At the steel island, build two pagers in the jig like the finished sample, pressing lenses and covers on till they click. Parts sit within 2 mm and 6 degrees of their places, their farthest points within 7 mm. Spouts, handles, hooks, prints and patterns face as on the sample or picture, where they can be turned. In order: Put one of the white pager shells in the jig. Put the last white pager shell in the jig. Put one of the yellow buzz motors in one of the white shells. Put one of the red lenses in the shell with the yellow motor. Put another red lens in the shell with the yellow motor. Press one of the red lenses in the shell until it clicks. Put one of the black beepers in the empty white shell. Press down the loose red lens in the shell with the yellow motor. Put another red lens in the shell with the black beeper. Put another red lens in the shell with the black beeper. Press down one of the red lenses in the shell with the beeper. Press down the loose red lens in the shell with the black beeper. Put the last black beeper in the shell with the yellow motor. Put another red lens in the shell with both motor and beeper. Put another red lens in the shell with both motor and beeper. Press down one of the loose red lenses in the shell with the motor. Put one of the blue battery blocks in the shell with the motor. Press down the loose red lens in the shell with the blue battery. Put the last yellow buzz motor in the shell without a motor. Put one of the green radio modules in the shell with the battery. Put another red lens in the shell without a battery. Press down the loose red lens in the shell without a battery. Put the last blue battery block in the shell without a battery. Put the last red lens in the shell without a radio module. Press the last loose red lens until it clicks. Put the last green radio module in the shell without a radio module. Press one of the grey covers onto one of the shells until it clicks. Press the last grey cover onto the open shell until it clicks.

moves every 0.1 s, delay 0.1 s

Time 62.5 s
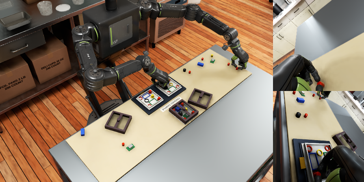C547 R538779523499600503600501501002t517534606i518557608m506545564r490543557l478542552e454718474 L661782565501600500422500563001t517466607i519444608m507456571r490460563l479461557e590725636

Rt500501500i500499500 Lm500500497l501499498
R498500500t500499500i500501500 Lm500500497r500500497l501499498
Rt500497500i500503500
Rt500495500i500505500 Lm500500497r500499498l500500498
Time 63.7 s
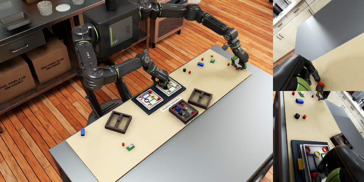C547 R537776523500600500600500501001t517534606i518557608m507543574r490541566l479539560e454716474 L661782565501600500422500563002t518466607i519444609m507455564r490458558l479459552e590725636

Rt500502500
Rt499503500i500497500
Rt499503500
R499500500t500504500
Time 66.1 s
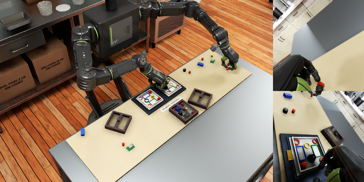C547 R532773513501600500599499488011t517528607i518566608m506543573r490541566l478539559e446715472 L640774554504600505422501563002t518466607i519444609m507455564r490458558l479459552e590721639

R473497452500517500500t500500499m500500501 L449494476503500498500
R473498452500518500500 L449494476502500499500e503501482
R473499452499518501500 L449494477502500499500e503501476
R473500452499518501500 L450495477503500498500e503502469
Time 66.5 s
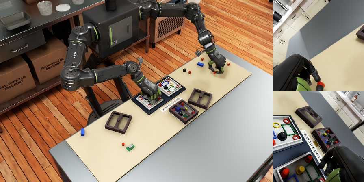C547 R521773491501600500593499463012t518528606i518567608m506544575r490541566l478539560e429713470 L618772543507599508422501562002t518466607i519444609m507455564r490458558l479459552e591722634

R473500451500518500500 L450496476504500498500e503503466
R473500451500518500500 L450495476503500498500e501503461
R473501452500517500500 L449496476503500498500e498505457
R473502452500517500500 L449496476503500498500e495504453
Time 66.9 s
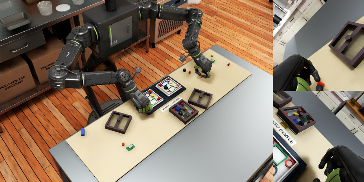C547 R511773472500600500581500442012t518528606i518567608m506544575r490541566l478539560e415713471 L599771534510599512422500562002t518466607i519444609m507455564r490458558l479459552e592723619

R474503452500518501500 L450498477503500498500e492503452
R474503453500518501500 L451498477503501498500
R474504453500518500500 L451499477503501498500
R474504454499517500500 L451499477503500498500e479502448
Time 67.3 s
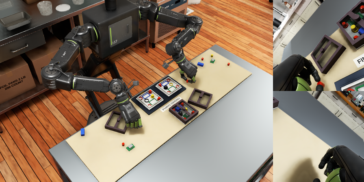C547 R497775448500600501560501420012t518528606i518567608m506544575r490541566l478539560e407713473 L574769522513598517422500563002t518466607i519444609m507455564r490458558l479459552e589725599

R476506456499516500500 L450501477503500498500e477491449
R478508460500515500500 L453502478502500498500e475478451
R485509472500511500500 L465505484502500499500e478480463
R492508485499506500500 L478507490501500499500e484489477
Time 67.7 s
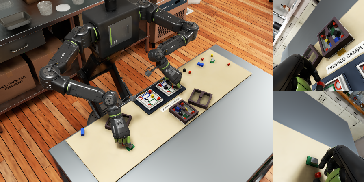C547 R488778430500600501541501409012t518528606i518567608m506544575r490541566l478539560e405714474 L555770512516597520422500563002t518466607i519444609m507455564r490458558l479459552e579721576

R498503496 L490505497e492493489
R500500501 Le497497496
hold
R500498502500501500500
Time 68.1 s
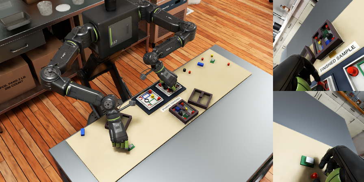C547 R486781426500600500537500407012t518528606i518567608m506544575r490541566l478539560e405715474 L549773509517596521422500563002t518466607i519444609m507455564r490458558l479459552e575717570

hold
R500499501
hold
hold
L501499502
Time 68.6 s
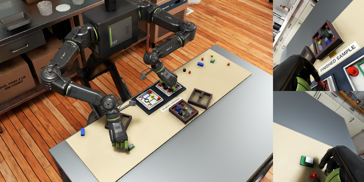C547 R486781426500600500536500407012t518528606i518567608m506544575r490541566l478539560e405715474 L549772509517596521422500563002t518466607i519444609m507455564r490458558l479459552e575717570

R502498503 L502500503
L502500503
hold
hold
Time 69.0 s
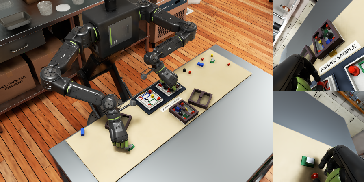C547 R486781426500600500536500407012t518528606i518567608m506544575r490541566l478539560e406715474 L549773510517596521422500563002t518466607i519444609m507455564r490458558l479459552e575717571

hold
R500503501 L500505501
R500507501t500505500i500495500 L500510500
R500506502 L500509500
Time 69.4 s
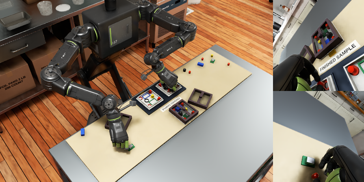C547 R486782426500600500536500407012t518528606i518566608m506544575r490541566l478539560e406715474 L549774510517596521422500563002t518466607i519444609m507455564r490458558l479459552e575718571

R501502502i501495500 L500505501499500501500
Ri501495500 L500502502494500505500
Rt500501500i501495500 L501500503489500510500
Rt500501500i500495500 L502500504486500511500
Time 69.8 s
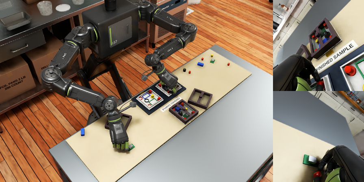C547 R486783426500600500536500407004t518533606i518561608m506544575r490541566l478539560e406716474 L549777509514597518422500563002t518466607i519444609m507455564r490458558l479459552e576720572

R500498501t500503500i500495500 L502500504487500510500t501497498i500503498
Rt500499499i500499499 L501499503493500507500m500500502r500500501l500501501
Rt500501499i500498498m500500499r500500499l501500499 Ll500501502
Rt501503498i501497497m500500497r500500497l501500497 L499500501499500500500m500501503r500500502
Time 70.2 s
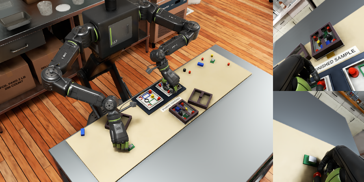C547 R486783426500600500536500407002t517533606i518557608m506544574r490541566l478539560e406716474 L550777510500600501422499563002t519466607i518444609m507456565r490458558l478459553e582724582

hold
Rt500504498i501496498m500500497r500500497l501500497 L500499502500500500500
Rm500500497r500500497l501500497
Rm500500497 Lt500498499i500502499
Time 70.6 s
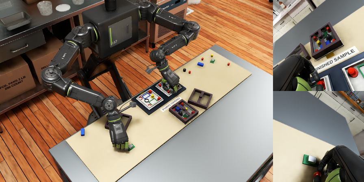C547 R486783426500600500536500407001t518534606i519557608m506544572r490541563l479539557e406716474 L549777509500600501422500563001t518466606i518444608m507456568r490458560l478460554e582724582

Rt500503499m500500497r500500497l500500498 L500500501t500499500i500501500
L499501501t500501500i500499500
Rm500500497r500501498l500501499 Lt500504501i500497500
L500500502t500506501i499495500
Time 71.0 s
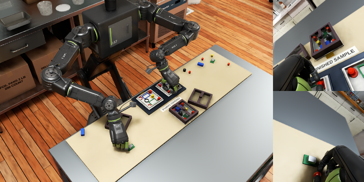C547 R486783426500600500536500407001t518534606i519557608m506544568r490540559l479539554e406716474 L549777509500600501422500563002t518467607i518443608m507456568r490458560l478460554e582724582

L500497501t500502500
Rm500501498r499501498l500501499 L500494501i499495500m500500503r500500502l500500502
L501493502i500497500m500500504
L501494502499500500500t499494499i501506499m500500506r500502506l501501505
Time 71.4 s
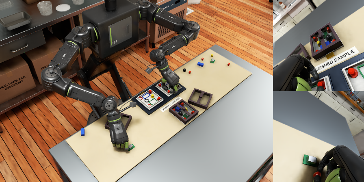C547 R486783426500600500536500407001t518534606i519557608m506544565r490542558l479540553e406716474 L549776509500600501422500563008t518470607i518438608m507457569r490458561l478460555e582724582

L501497502i501506500
L501500502
Lt500498500i501505500
Li500505499
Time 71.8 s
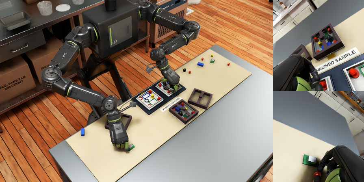C547 R486783426500600500536500407002t518534606i519557608m506545564r490542557l478541552e406716474 L550776510500600500422500563000t518465606i519443608m507457574r490460566l479461560e582723583

Lt500499500i500505499
Lt500498500i500503500
Lt500497500i500502500
L500500501t500496500
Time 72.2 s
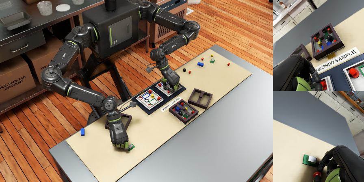C547 R486783426500600500536500407002t518534606i519557608m506545564r490542557l478541552e406716474 L550776510500600500422500563000t518463606i519448608m507457574r490460566l479461560e582724583

L500502501t500496500
L500504501t500496500
L500507501t501497498i501504498r500500499
L500510501t502489493i503512493m500500497r500500498l500500498e499502499
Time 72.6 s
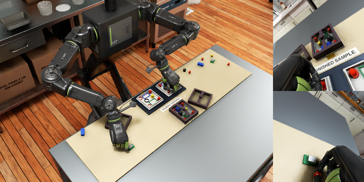C547 R486783426500600500536500407002t518534606i519557608m506545564r490542557l478541552e406716474 L550776509500600500422501563000t517460606i519448608m507457574r490460566l479461560e582724583

L501512502t503483488i504518487r500500497
L501514502t503480487i504519486m500500497r500500497l501500497
L500516502i504518487m500500497r500500497l501500497
L500516502i504518488m500500497r500500497
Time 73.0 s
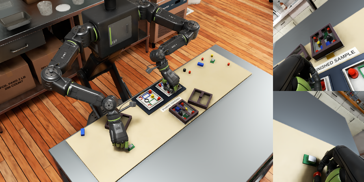C547 R486783427500600500536500407002t518534606i519557608m506545564r490542557l478541552e407716474 L550777509500600499422501563000t517460604i520449605m507456571r491460563l479461557e582724583

Lm500500497r500500497l500500498
L501516502502500501500m500500497r500500497l500500498
Lm500500497r500500497l500500498
L501514502t504481489i504517489
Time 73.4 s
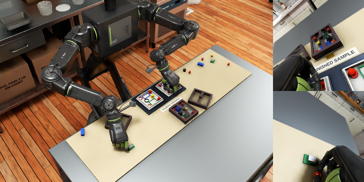C547 R486783427500600500536500407002t518534606i519557608m506545564r490542557l478541552e407716474 L550777509500600498422501563000t517460604i520450605m507456567r491460560l479461554e582724583

L500505502501500500500t502487493i502511493m500500501r499500500l500500501
L500496502500500499500t501500499i500497500m499499504r499500504
L502491505t500510503i498487502m499500504l500500504
L504487510499502499500t500508502i498489503m499500506r500498505l500500504
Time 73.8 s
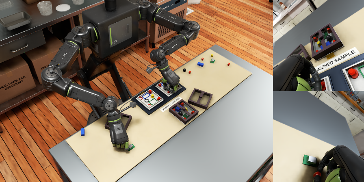C547 R486784426500600500536500407002t518534606i519557608m506545564r490542557l478541552e406716474 L550776509500600499422501563000t517460604i520448605m506456568r490461561l479461555e582724583

L509488521500506500500t499514503i497484502m500500502r500499504
L515491531500509500500t500510501m500500502r500499503e518490538
L522494540500511500500m500500502r500500502l500500502
L526497545500513500500i500498500
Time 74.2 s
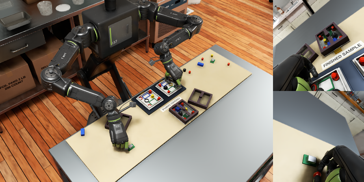C547 R486783426500600500536500407002t518534606i519557608m506545564r490542557l478541552e406716474 L555772519501600498429502570016t517474607i517431608m506456572r490460565l479461558e587721593

L527501548501514501500t500501499
L526502548501513501500t500500499
L526503547501513500500i500501500
L525506546501514500500
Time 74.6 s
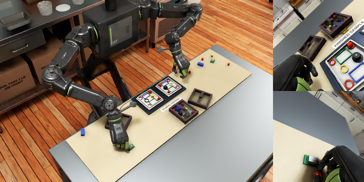C547 R486783426500600500536500407002t518534606i519557608m506545564r490542557l478541552e406716474 L567773540500600499445501583017t517476606i517430608m506456574r490460566l478461560e592718624

L525509544500513500500
L523511540500511500500
L516512528500508500500
L509512516500505500500
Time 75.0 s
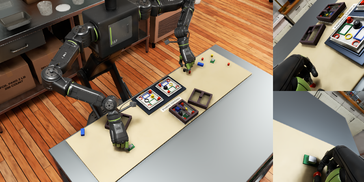C547 R486783426500600500536500407002t518534606i519557608m506545564r490542557l478541552e406716474 L578777558501600500461500592017t517475606i517431608m506456574r490460566l478461560e586716653

L504507506
hold
L499499500
hold
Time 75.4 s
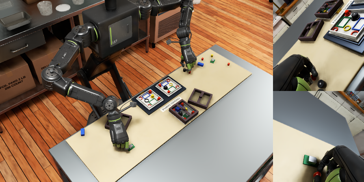C547 R486783426500600500536500407002t518534606i519557608m506545564r490542557l478541552e406716474 L579780560501600500464500593017t517475606i517431608m506456574r490460566l478461560e583716658

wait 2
L499499500
hold
L499499500
hold
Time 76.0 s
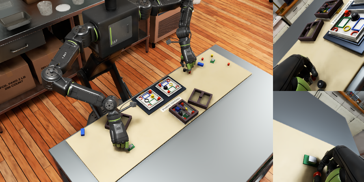C547 R486783426500600500536500407002t518534606i519557608m506545564r490542557l478541552e406716474 L579780560501600500464500593017t517475606i517431608m506456574r490460566l478461560e583716658

hold
L499504501
L500509501t500495500i500505500
L500507501
